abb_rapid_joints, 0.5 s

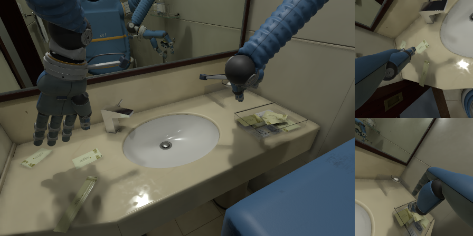R joints 124 24 37 121 61 97 -31, 656 -370 196, 26 -39 -88, 49 -73 47, 19, tips 27 44 198, 28 106 200, 11 70 120, -19 65 106. L joints 145 0 10 106 -43 -45 54, 582 301 203, -50 19 -84, -83 -39 41, 45, tips 92 -165 118, 47 -228 154, 8 -245 163, -30 -231 155. Torso joints 263. Camera 99 212 557, 76 -36 -54, -45 -89 -4
T_ROB_R: MoveAbsJ [124.0,24.0,37.1,121.2,61.1,97.4,-30.9], vmax, fine, tool0;
T_ROB_R: g_MoveTo 18.5;
T_ROB_R: Set_thumb [26.7,43.6,198.2];
T_ROB_R: Set_index [28.5,106.3,200.4];
T_ROB_R: Set_middle [10.7,69.8,119.9];
T_ROB_R: Set_ring [-18.6,64.6,106.5];
T_ROB_L: MoveAbsJ [145.0,0.4,9.6,105.8,-43.2,-45.2,53.6], vmax, fine, tool0;
T_ROB_L: g_MoveTo 45.2;
T_ROB_L: Set_thumb [91.9,-165.5,118.3];
T_ROB_L: Set_index [46.7,-228.3,154.4];
T_ROB_L: Set_middle [7.9,-244.9,162.5];
T_ROB_L: Set_ring [-30.3,-231.4,155.3];
Set_torso [263.2];

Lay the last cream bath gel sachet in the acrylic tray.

Stop;
